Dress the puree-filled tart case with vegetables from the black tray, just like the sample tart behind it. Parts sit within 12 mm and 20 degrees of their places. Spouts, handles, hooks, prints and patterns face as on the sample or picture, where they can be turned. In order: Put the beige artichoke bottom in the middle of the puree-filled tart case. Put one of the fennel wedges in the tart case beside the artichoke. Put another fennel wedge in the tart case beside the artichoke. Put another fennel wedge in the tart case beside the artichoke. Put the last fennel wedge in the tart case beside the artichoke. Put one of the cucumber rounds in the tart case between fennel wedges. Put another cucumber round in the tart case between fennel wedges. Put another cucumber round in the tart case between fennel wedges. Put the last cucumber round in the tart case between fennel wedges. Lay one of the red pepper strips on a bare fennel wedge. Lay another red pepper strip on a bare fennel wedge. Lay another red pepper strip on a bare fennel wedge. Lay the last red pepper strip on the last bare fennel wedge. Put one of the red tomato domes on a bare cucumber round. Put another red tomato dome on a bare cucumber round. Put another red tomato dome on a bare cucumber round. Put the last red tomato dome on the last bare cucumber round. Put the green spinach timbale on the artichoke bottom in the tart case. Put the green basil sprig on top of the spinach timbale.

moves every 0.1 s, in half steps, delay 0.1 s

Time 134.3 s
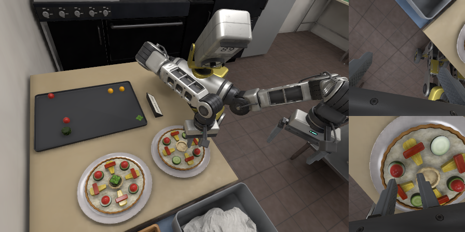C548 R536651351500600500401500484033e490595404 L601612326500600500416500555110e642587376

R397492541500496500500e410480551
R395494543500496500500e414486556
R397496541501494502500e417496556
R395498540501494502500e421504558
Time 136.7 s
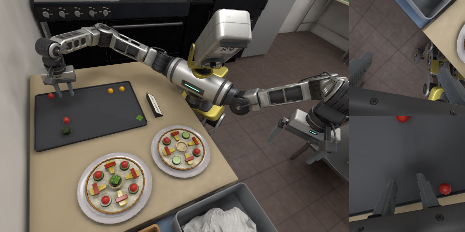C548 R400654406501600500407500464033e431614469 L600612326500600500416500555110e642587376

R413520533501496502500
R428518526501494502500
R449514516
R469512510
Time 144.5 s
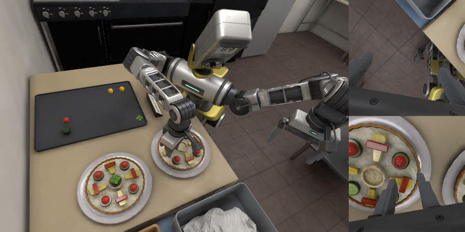C548 R514650342500600499441499419033e477600404 L601612325500600500416500555110e642587376

R396496537
R396498537
R397500536e437500552
R397502536
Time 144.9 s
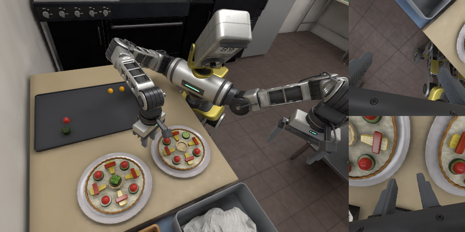C548 R492649350500600499441499419033e459600415 L601612326500600500416500555110e642587376

R398502537
R397504536
R397504536
R397506536
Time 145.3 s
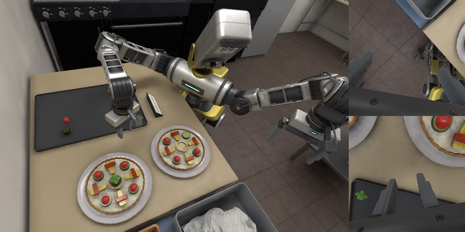C548 R469650358500600499441499419033e447602427 L600612326500600500416500555110e642587376

R397506536e469512547
R397508536
R397508536
R397510536
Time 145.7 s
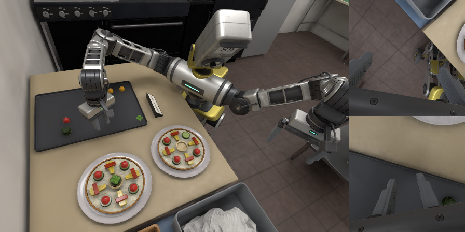C548 R447651366500600499441499419033e439605438 L601612325500600500416500555110e642587376

R399512534
R402516535
R403518533
R415520529e491510515
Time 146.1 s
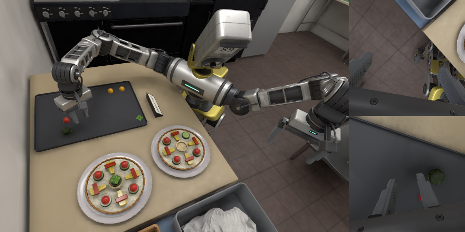C548 R425654374500600499441500419033e434610445 L601612326500600500416500555110e642587376

R434520524
R456516516
R472514510
R485506504
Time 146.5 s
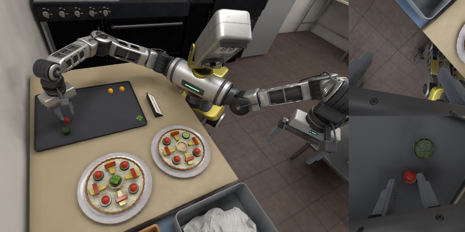C548 R410658379500600499441500419033e433613447 L600612326500600500416500555110e642587376

hold
R500500500
hold
R500502500
R500516497
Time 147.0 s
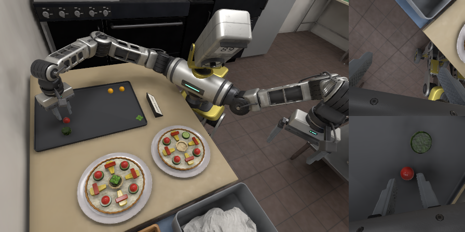C548 R408659380500600500441499419033e432614447 L600612326500600500416500555110e642587376

R500530497503500500500
R500534500
R502528499500500500497
R500518500500502500496
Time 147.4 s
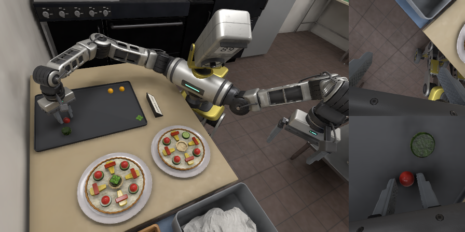C548 R408665380500600501441500419032e432615447 L600612325500600500416500555110e642587376

R500508500
R500502500500500500497
hold
R500500500500500500497
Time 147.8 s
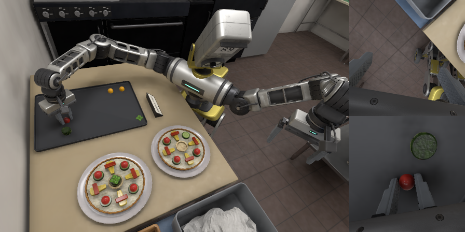C548 R408666380500600501440500420026e432616447 L601612326500600500416500555110e642587376

hold
R500498500
R500486500
R504470499
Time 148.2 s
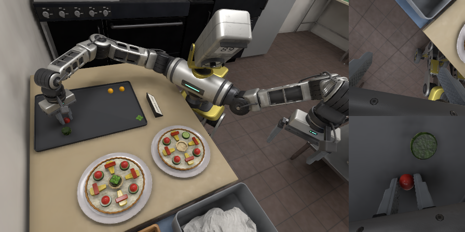C548 R408666380500600501440501420024e432616447 L600612326500600500416500555110e642587376

R522456498
R543452496
R575460493
R599472491
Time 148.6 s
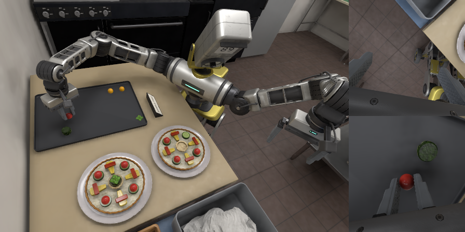C548 R415657379500600501440500420024e433613447 L600612326500600500416500555110e642587376

R607482492e508476504
R612486491
R612488491
R612490491
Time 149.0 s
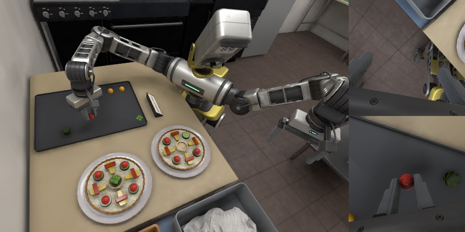C548 R438653377499600501440500420024e434608448 L600612326500600500416500555110e642587376

R612490491
R612490491e524472470
R612492491e529470466
R612494491e532472460
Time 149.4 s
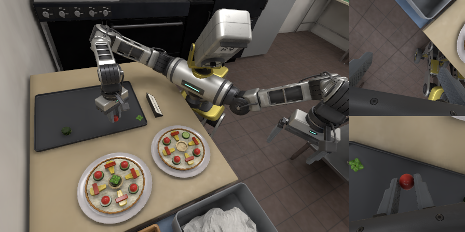C548 R463651375499600501440500420024e438603443 L600612326500600500416500555110e642587376

R612496491
R612498491
R612498491500500500500
R612498491
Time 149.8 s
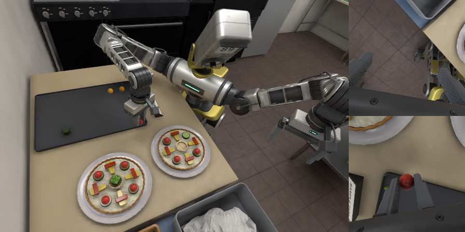C548 R487650373499600501440500420024e446598433 L600612326500600500416500555110e642587376

R612500491e560476450
R610504489e566476451
R609506490
R606508490
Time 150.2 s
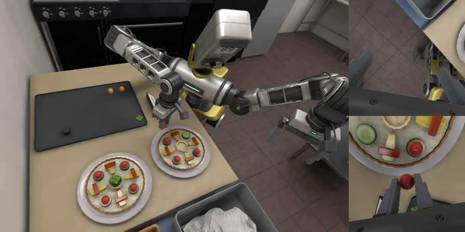C548 R512650370499600501440500420024e459592422 L600612326500600500416500555110e642587376

R593514493
R576516494
R553514495
R533512496
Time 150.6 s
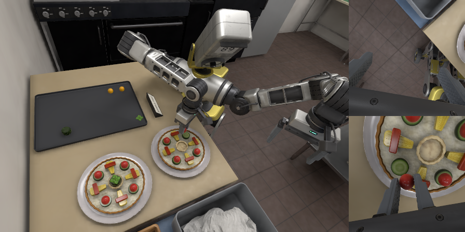C548 R530653369499600501440500420024e473591412 L601612326500600500416500555110e642587376

R514506499
hold
hold
hold
R498514501499498498500
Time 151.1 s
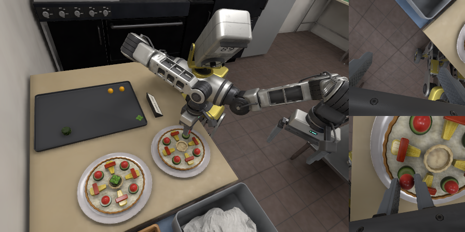C548 R533654368499600501440500420024e476592410 L600612326500600500416500555110e642587376

R498526504
R500526503
R500520500
R500514500
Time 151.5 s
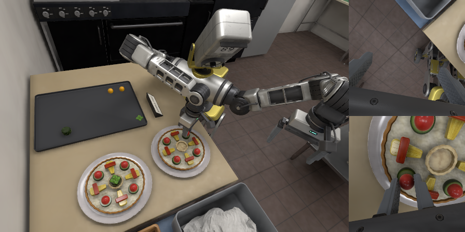C548 R533658369500600500441500419024e475593410 L600612326500600500416500555110e642587376

R498508501498500501510
R500502500
R500500500500500500500
hold
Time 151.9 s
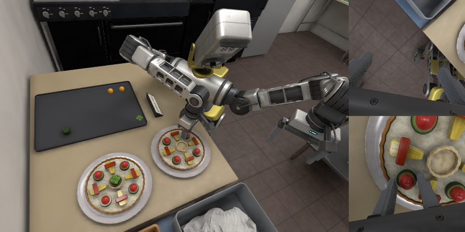C548 R533660369499600500441499419034e475593409 L601612326500600500416500555110e642587376

hold
hold
R500486500
R497472500
R482460500e491484520
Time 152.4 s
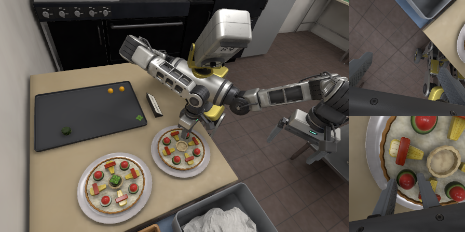C548 R533659369500600500441500419034e475593410 L600612325500600500416500555110e642587376

R460456499500500500508
R429466496
R405482495
R392492495
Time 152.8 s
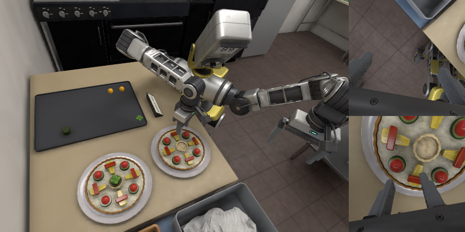C548 R525651369500600500441499419042e469591415 L601612326500600500416500555110e642587376

R391496497
R392498498
R391500497e449516542
R392502495e455516540
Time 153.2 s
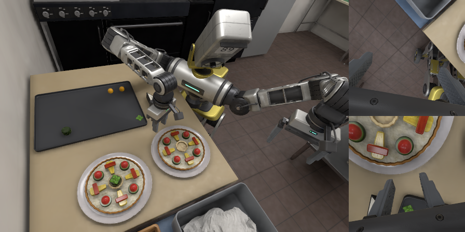C548 R501650368500600500441500419042e455595424 L601612326500600500416500555110e642587376

R392502495e458520537
R392504495e461522535
R392504495e466524531
R392504495e472522526
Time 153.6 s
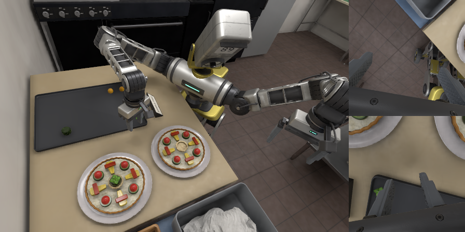C548 R477650367500600500441500419042e446599432 L600612326500600500416500555110e642587376

R392508495e475522523
R392508495e480522517
R392508495e485520513
R392512495
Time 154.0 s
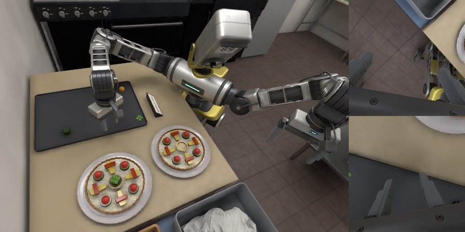C548 R454652366500600500441500419042e440604437 L600612326500600500416500555110e642587376

R392514495
R395516496
R401518496
R414520496
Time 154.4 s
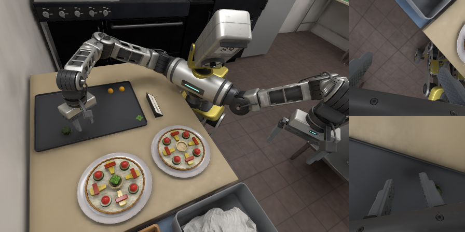C548 R430654366500600500441500419042e438609437 L600612326500600500416500555110e642587376

R431520498
R452516498
R470512499
R486506499
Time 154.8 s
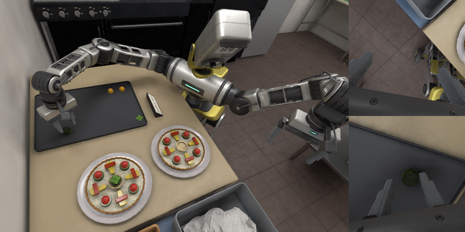C548 R415659365500600500441500419042e437614433 L600612325500600500416500555110e642587376

R496502498
hold
hold
R503510500
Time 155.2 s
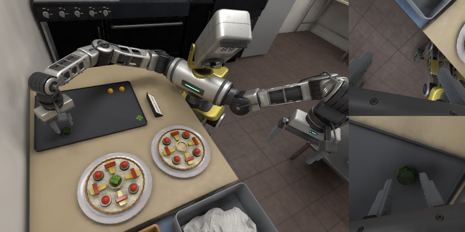C548 R413660365500600500441500419042e438614432 L600612326500600500416500555110e642587376

R503520500
R501522502
R500518500499500498497
R500512500499500498496
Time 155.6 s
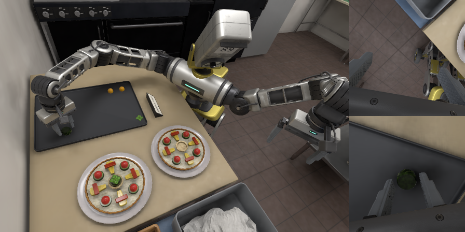C548 R413663365500600500441500419040e437615433 L600612326500600500416500555110e642587376

hold
R500502500500500500497
hold
R500500500500500500497
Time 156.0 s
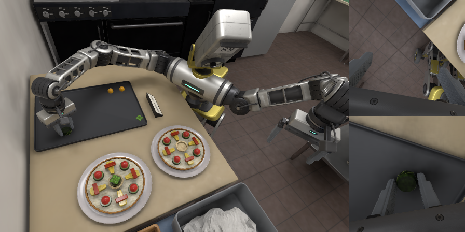C548 R413664365500600499441500419035e436616434 L601612326500600500416500555110e642587376

hold
R500496500500500500497
R502486499
R503474497
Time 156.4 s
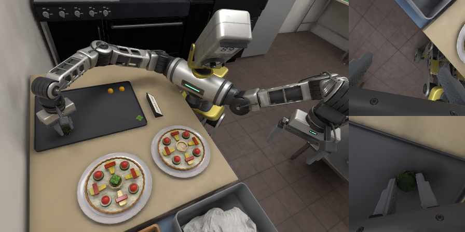C548 R413664365500600499441500419031e436616434 L600612326500600500416500555110e642587376

R514460499500498500500
R533452499
R563458495500496500500e509468508
R589470491500494500500
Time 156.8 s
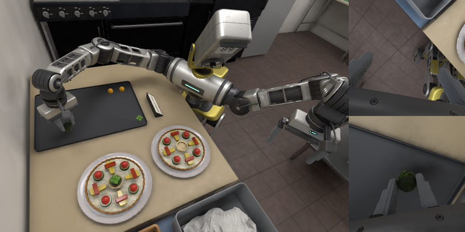C548 R418655365500600499442499419031e438613433 L600612326500600500416500555110e642587376

R602480491500494500500
R605484491502494499500
R603486490502494499500
R605488489499494498500
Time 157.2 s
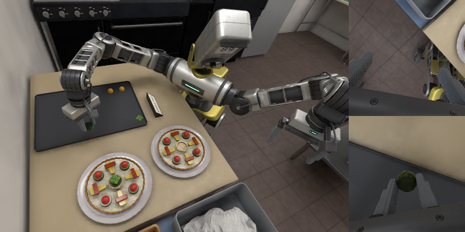C548 R440651363500600500446500416031e440607434 L600612326500600500416500555110e642587376

R603490490499494498500
R605490491500494500500e526476478
R606492490500494500500e531476475
R606494490502494499500e533480470
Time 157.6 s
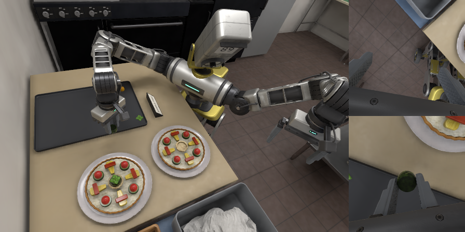C548 R463648360500600499450499414031e444603431 L600612325500600500416500555110e642587376

R603494490500494497500
R603494490499492498500
R605498491500492500500
R605500489500494500500
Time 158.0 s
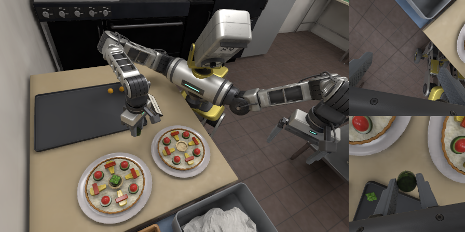C548 R486647358500600499454500411031e452599423 L600612326500600500416500555110e642587376

R605500489500494500500
R603502490500494500500e559486462
R600506490499494498500e560490463
R596510491500494497500e559496464
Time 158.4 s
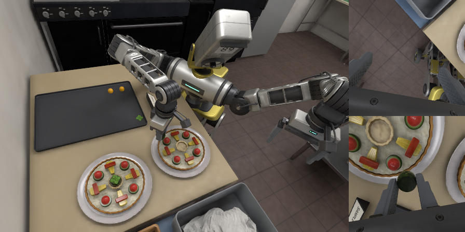C548 R509648356500600500458499409031e463596414 L600612326500600500416500555110e642587376

R583512494502494499500
R567514494500494500500
R546514496499496498500
R529512497499496498500
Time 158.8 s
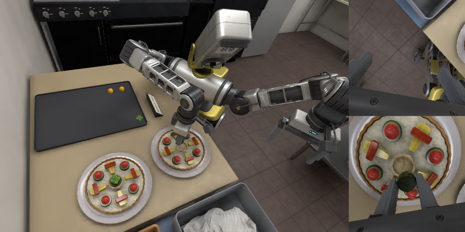C548 R526651354500600500462500407031e475596407 L601612326500600500416500555110e642587376

hold
R504502499
hold
hold
R498514501
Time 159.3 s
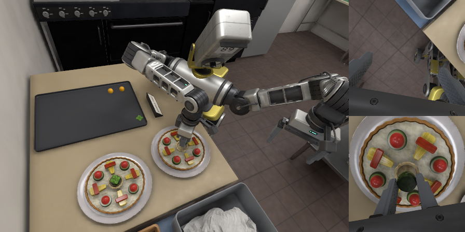C548 R528652354501600499464500407031e477597406 L600612326500600500416500555110e642587376

R497530503501500502500
R497532500
R500524500
R500516500
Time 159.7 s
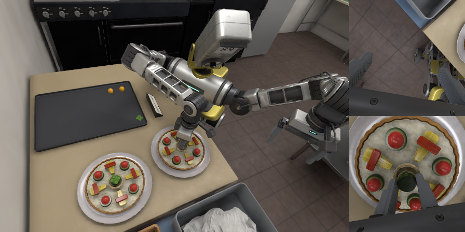C548 R528657354500600500464500407031e477599405 L600612325500600500416500555110e642587376

R500508500500500500510
hold
hold
R500500500
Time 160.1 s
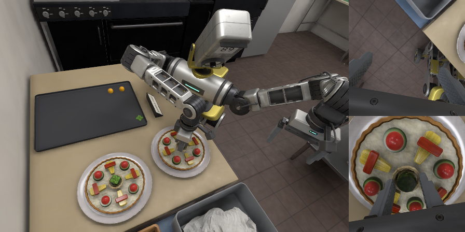C548 R528659354500600500464500407041e476600404 L600612326500600500416500555110e642587376

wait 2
R500488500
R497472503
R488458510500494500500
R474452522500486500496
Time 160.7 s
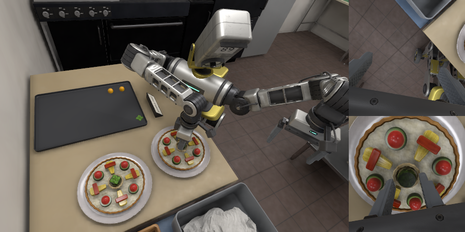C548 R528655354500600500464500407041e477599405 L601612325500600500416500555110e642587376

R448466540500478500500
R426488561500472500500
R417504569500468500500e413502561
R417510569501468502500e417508566
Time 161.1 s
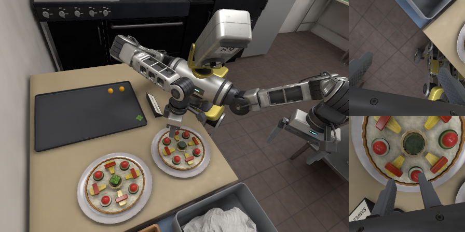C548 R515649365500600499481500402037e465596413 L600612325500600500416500555110e642587376

R418514568501468502500e421518568
R418518568503468500500e424526571
R418522568503470500500e429530574
R423522564500470500500e437534575
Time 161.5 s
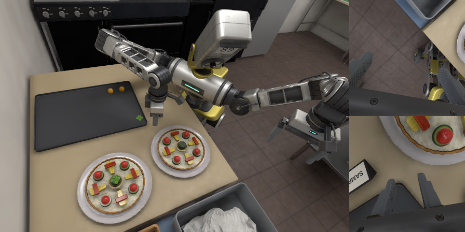C548 R497653380500600500506500400037e448600428 L600612326500600500416500555110e642587376

R435524553500468500500e451534566
R448524543501470502500
R465520529501476502500
R481516518501482502500
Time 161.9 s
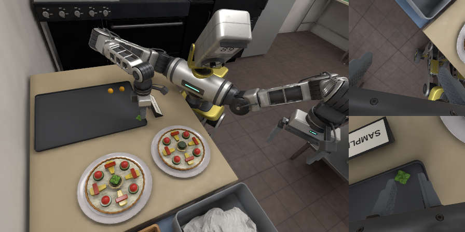C548 R484658391500600500528500404037e436607443 L600612326500600500416500555110e642587376

R491508508
hold
R500500500502500499500
hold
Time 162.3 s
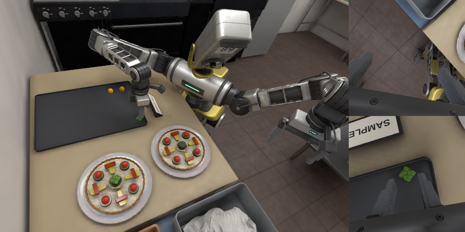C548 R482659392499600500533500406037e435609446 L600612326500600500416500555110e642587376

R502500499500500500500
R500502500
R500516500
R499530498
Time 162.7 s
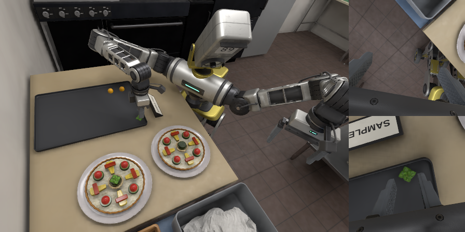C548 R482660392500600500534500406037e435609446 L601612326500600500416500555110e642587376

R499532498
R500526500500498500495
R500518500
R500510500
